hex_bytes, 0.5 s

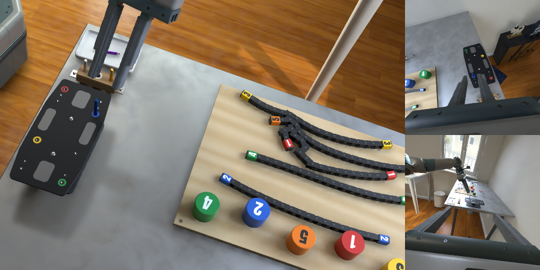R -464 596 704, 87 30 -40, -38 -12 -92, 128. L -11 717 553, -23 82 -52, -91 0 41, 30. Camera 839, 16 83 53, 98 -19 0

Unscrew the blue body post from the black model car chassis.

8008018008008008000007F3806904800800800DB0
